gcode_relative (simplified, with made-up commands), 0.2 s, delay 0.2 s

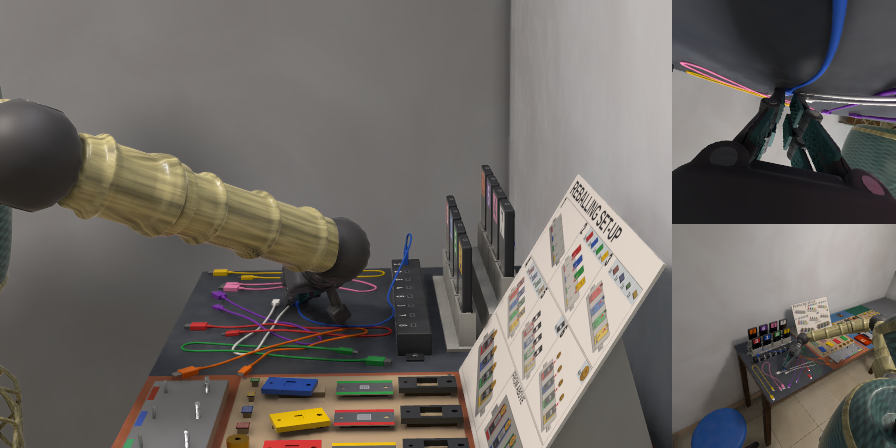R 612 -286 33, -7 88 -46, -100 -9 -1, 10. Base. Camera 284 -1889 521, 23 94 -23, 97 -24 -3

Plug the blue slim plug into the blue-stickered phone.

G91 G1 X2.8 Y-0.3 Z13.9 A-2.3 B-0.1 C1.2 S0.0
